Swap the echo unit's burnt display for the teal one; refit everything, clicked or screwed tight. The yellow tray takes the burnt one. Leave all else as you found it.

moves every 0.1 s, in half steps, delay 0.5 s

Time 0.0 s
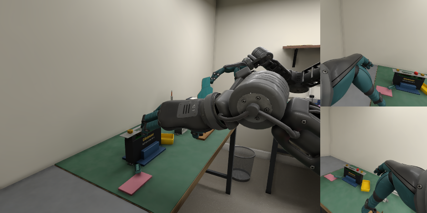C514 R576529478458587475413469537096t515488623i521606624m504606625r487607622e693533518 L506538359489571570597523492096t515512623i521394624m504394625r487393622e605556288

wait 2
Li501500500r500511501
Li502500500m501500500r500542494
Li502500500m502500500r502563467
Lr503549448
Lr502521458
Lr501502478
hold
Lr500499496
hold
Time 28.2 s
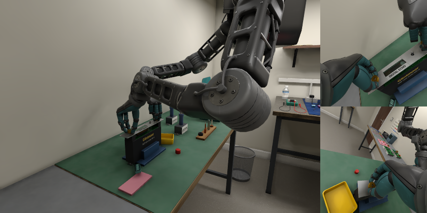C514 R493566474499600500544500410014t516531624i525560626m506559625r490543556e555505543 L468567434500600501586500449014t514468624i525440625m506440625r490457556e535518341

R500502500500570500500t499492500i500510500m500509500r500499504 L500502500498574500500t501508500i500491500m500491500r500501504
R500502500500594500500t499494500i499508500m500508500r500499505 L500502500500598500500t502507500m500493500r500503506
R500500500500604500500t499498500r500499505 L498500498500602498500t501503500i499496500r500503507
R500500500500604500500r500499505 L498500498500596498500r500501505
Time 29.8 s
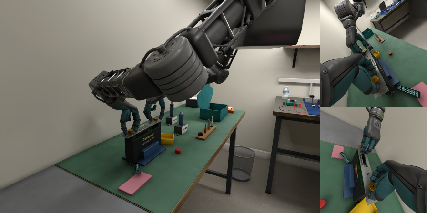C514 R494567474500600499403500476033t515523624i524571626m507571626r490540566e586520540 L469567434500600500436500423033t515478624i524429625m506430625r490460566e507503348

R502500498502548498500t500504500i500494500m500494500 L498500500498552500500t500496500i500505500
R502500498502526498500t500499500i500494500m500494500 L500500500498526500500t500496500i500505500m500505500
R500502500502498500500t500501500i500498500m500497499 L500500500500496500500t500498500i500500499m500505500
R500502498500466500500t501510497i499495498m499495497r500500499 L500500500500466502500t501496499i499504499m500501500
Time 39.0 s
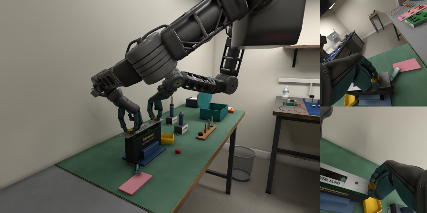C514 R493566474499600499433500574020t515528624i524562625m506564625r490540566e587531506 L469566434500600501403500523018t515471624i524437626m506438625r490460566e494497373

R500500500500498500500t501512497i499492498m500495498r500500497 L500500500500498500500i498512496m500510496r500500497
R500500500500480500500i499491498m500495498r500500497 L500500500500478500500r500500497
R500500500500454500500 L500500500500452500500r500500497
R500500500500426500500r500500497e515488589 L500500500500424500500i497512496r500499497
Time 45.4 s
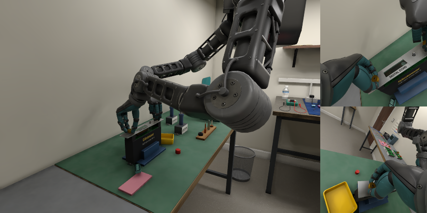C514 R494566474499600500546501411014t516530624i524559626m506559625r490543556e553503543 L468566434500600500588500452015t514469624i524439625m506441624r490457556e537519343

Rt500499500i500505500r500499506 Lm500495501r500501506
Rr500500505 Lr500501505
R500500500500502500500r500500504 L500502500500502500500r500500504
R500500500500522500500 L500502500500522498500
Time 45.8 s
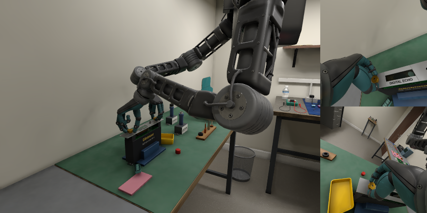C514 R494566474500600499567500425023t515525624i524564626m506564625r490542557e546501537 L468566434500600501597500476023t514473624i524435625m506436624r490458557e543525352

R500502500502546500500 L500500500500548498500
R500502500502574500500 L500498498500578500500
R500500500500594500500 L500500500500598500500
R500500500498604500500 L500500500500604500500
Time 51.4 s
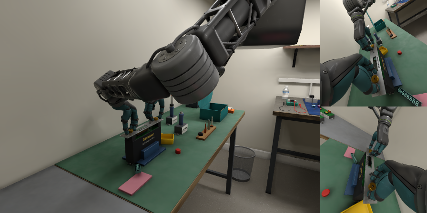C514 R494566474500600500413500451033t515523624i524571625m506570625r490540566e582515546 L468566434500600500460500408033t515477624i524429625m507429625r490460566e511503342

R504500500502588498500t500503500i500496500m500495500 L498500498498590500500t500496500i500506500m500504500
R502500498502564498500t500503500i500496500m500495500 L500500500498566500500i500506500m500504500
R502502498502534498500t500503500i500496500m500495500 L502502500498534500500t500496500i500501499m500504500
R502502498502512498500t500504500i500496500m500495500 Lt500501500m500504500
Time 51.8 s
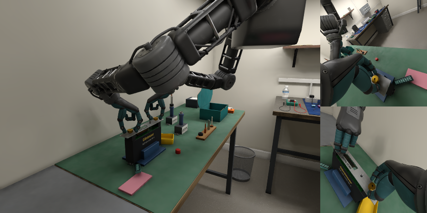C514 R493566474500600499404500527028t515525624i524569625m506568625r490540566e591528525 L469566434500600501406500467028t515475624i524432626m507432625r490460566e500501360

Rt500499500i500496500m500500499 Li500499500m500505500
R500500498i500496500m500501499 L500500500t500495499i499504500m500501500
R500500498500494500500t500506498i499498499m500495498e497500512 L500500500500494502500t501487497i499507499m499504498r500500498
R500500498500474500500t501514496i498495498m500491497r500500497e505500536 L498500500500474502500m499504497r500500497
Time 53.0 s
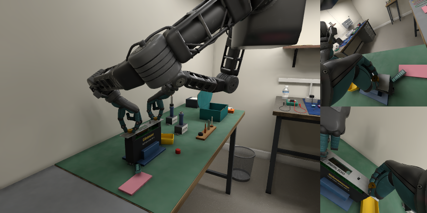C514 R493566474500600501408500540015t516530624i523561625m506560625r490540562e590531513 L468566434500600500402499480015t515469624i524438625m506439624r490460562e496499368

R500502500498398498500t501520493i499492497m499489495r500501498 L502500500502396500500i498511496e557508439
R500502500498402498500 L502502500500404500500r500499499e561518459
R500502500498402498500r500501499 L502502500500410500500
R502500498500400498500r500501499 L502500502500412502500
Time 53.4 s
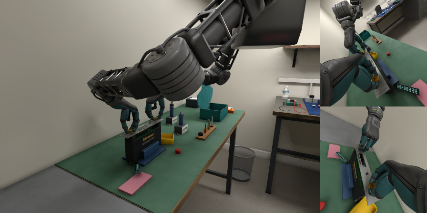C514 R494566474500600501407500463015t515530624i523560625m507560626r490541558e587522537 L468566434500600499447499415015t515469624i524439625m506440625r490459558e506503350

R502498496500398498500 L502500502500410502500e563548509
R502498498500394498500 L502500502500402500500
R502498498500394498500 L500498502500394500500
R500496498500408498500 L500496502498404500500
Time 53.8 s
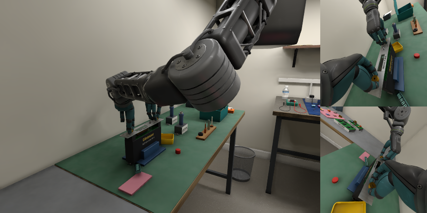C514 R493566474500600501455500411014t515531624i524560625m505559625r490542556e574509550 L468566434501600500518500402014t515469624i524439625m506440625r490458556e518505337

R502496498500428498500 L502498502498424500500
R502496498500456500500 L500500502498456502500
R500498498500482500500t500517494i498493498m500490495 L500500502498482502500
R500500498 L500500502498496500500
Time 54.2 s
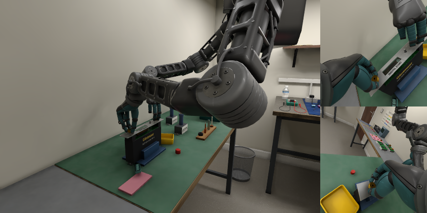C514 R493566474499600500528500404014t516531624i524560625m505559625r490543555e558504546 L468566434501600501576500435014t515469624i524439625m506440625r490458556e531514338

Rt499513496i499495499m500492497
Rt499516495i499494498m500491496
R500492500t500517495 L500496502t502481494i498510497m499507497r500499500
R500482500 L500490502t502482494
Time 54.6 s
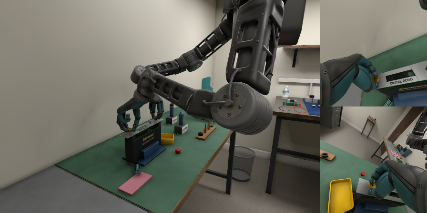C514 R494565474499600499566500425014t516531624i524560625m505559625r490543555e547501538 L468565434500600501597501475014t515469624i524439625m506440625r490458556e542524350

R502474500502502500500t500515496i499495499m500491496 L498484500t502483495i499509497
R506470500502508500500t499511497i500497499m500493497 L498480500500502500500m500506497
R516476501500520500500t499510497 L496480496500504500500t502484495
R530488500498532500500 L496480494500504500500t502485495
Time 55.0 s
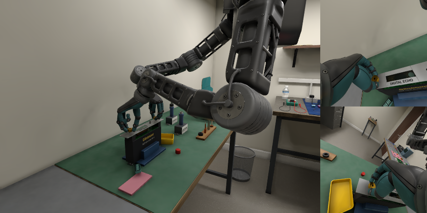C514 R494565474500600500567500426014t515530624i524560625m506559625r490543555e546501537 L468565434500600500597500476014t515469624i524439625m506440625r490458556e542525351

R544498499500546500500 L487484487500510500500
R552500498500556498500 L476492480500518500500
R554504498500562498500t500512497 L468500474498524498500
R554508500500564500500t500513496i499496499m500492496 L466506475500526498500
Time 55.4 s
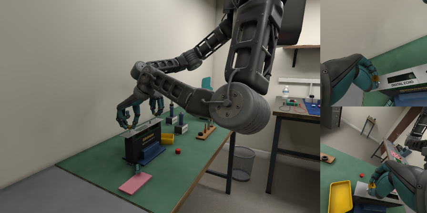C514 R494560474500600500565501424015t515530624i524561625m506559626r490543555e547500539 L468562434500600500597500476014t514468624i524438626m505440625r490457556e542525351

R550516500500566500500t500515496m500491496 L466510475500530500500
R546524498498566500500 L468514472500532500500
R542530497498566500500 L470528474500536500500m501505498
R540534499500566500500 L472544478500540500500
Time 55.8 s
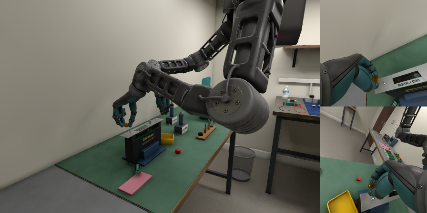C514 R502559473500600500538500408015t515530624i524560625m506560626r490543555e559503549 L465559431500600500595500468014t514468624i525439625m505440625r490457556e539522347

R538538499500566500500 L477556482500542500500m500505498
R534542499500566500500 L479560482502542500500t503485496
R532546500500566500500 L483564485502542500500
R532548500500566500500 L485566485500542500500
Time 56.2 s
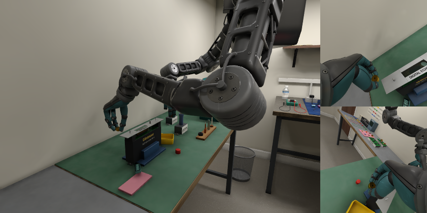C514 R514563473500600500485500401015t515530624i524561625m506560626r490543555e577504557 L457562425500600500584499446014t514468624i525439625m506440625r490457556e533516340

R532550500500568500500 L487566489500540500500
R530550500500568500500 L487562491500538500500
R530552500502566500500 L489554493500534502500
R530554500502566500500 L491548493500530502500
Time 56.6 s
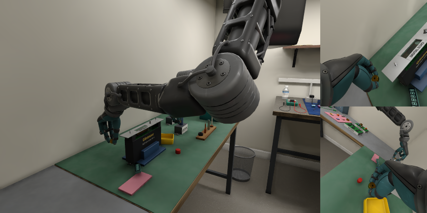C514 R522571473500600500441500419015t515530624i524561625m506560626r490543555e594507557 L452574421500600500563500423014t515468624i525439625m506439625r490457556e527511336

R530552500502564500500 L494542494500524500500
R528548500502560500500 L496536494500520500500
R522542502502550500500 L496526498500512500500
R516536501502538500500m499490495 L498520498500506500500
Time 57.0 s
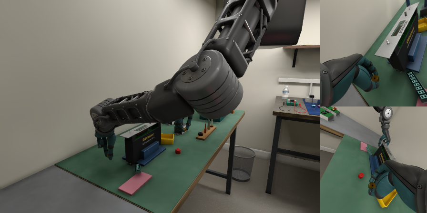C514 R529582472501600499410500456015t515530624i524561625m506560626r490543555e613515547 L449587419500600500539500408014t515468624i525438625m506439625r490457556e521510340

R510530499502524500500 L500518500
R506528500502514500500 L500516500t502485495i497510496m500505498
R504524500 L500514500
R500522500t500512496i499496499m500492496 L500512500t502487496i498509497m500504498
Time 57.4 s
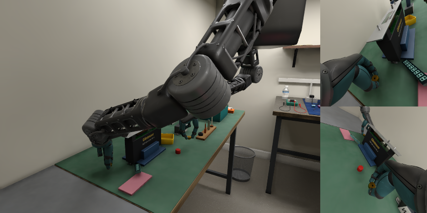C514 R535592472500600499400500499015t515530624i524561625m506560626r490543555e629520527 L448596418500600500523500403014t515468624i525438625m506439625r490457556e518511346

R498514500t500505499i500498500m500497499 L500508500500502500500t501495498i500504499m500502499
Rt500499500i500501500m500501500 Lt500501500i501499500m500499500
Rt500497500i500503500m500503500 Lt500502500i500497500m500497500
Rt500496500i500505500m500504500 Lt500504500i500495500m500495500
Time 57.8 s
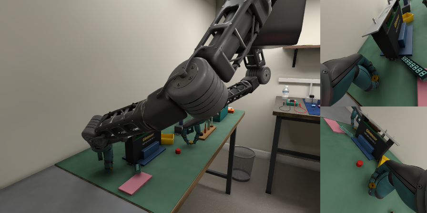C514 R537599472500600500401500515014t515530624i524561625m506559625r490543555e634521516 L448599418500600500522500402015t515468624i524438625m506439625r490457556e518513349

Rt500492500i500509500m500510500r500499504 Lt500508500i500492500m500491500r500502504
Rt500495500i500507500r500499505 Lt500506500i500494500r500501505
Rt500498500m500505500r500499505 Li499497500r500501505
Rr500499506 Lr500501505
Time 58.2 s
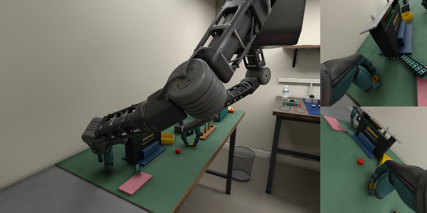C514 R537601472500600500401500515017t515529624i524562625m506561626r490543555e634522515 L448601417500600500521500402018t515470624i525437625m506438625r490457556e518513350

R500498500m501500500r500499505 L500498500r500501504
R500494500r500499504 L500494500r500501503
hold
hold
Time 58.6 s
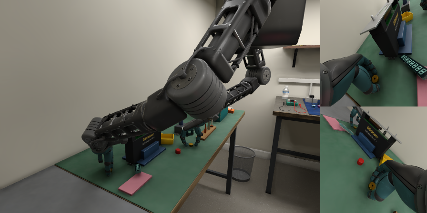C514 R537601472500600500401500515033t515522624i524570625m506571626r490542560e634522515 L448601418500600500521500402032t515477624i524429625m506430625r490458560e518513350

Lr500500501
hold
hold
L500492500
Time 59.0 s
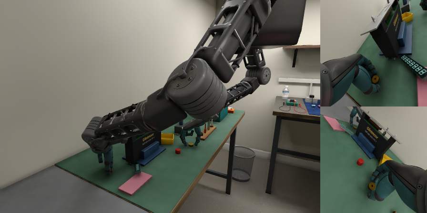C514 R537600472500600500401500515033t515523624i524571625m507571626r490540565e634522515 L448600418500600500521500402033t515477624i524429625m506429625r490460565e518513350

L500480500
L498462500496504500500
L498444500492510503500
L498430504486522503500
L500424504478536504500
L500418506472548506500
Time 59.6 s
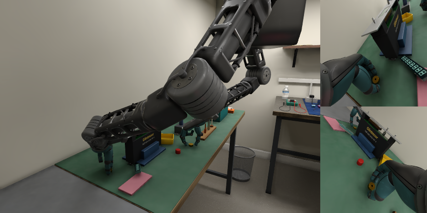C514 R537600472500600500401500515033t515523624i524571625m507571626r490540566e634522515 L448599418500600500521500402033t515478624i524429625m506429625r490460566e518513349

L502410506469554508500
L506408506465556509500
L511412509465556511500t500497500i500503500m500503500
L521424516467556515500t500494500i500506500m500505500
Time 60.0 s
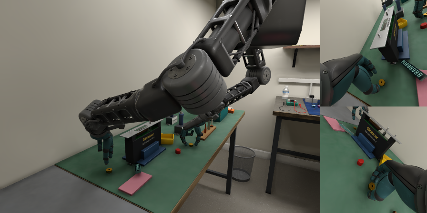C514 R537600472500600500401500515033t515523624i524571625m507571626r490540566e634522515 L448587418498600493510493401033t515478624i524429625m506429625r490460566e515509345

L532436522469558518500t500495499i500502499m500502499r500500499
L544450529473556520500t500496500i500505500m500504500r500501500e479476510
L553460534476556524500t500497500m500504500r500501500
L559472538478554526500r500500501
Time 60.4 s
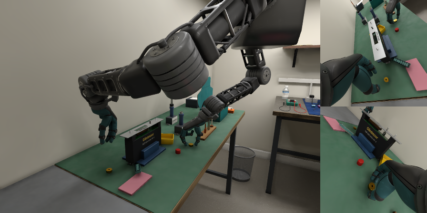C514 R537600472500600500401500515033t515523624i524571625m507571626r490540566e634522515 L448568418484595472473469409033t515477624i524429625m506429625r490460566e507501345

L561482541482552527500t500497500i500504500m500504500r500499500
L555490538488542523500t500497500
L546496528491532519500m500501500
L534500519493524515500t501492498i499504499m500503499r500500498
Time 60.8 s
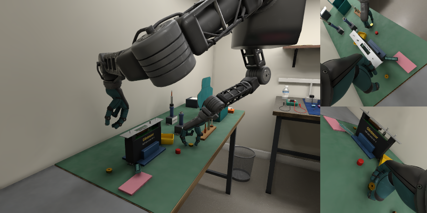C514 R537600472500600500401500515033t515523624i524571625m507571626r490540566e634522515 L455554423457583465446446435022t515472624i524435625m506434625r490460566e501495347

L525500516497518510500t500499500i500501500m501500500r500501500
L530502520497520512500t500495499i500503499m500503499r500500499
L540506525493528517500t499502500i500499500m500499500r500500501
L555514534492540525500t499502501i500498501m500500501
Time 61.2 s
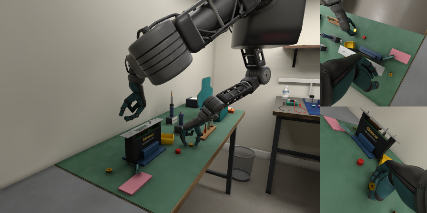C514 R537600472500600500401500515033t515523624i524571625m507571626r490540566e634521515 L466550431432569476440429463014t515468624i524440625m506439625r490460566e499495350

L563520539492548531500i500497501m500499501
L567528539495552533500t500502501
L563536537497554534500
L557546532499554534500
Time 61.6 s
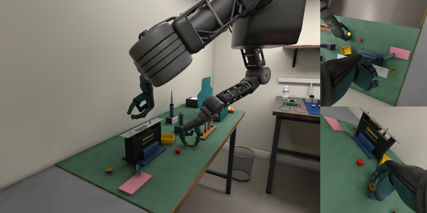C514 R537600472500600500401500515033t515523624i524571625m507571626r490540566e634521515 L472550435422561485443422475007t516464623i523442625m506441624r490460565e499496351

L548554528500554532500
L536556521504548528500
L525552514506540524500
L517540507503528516500
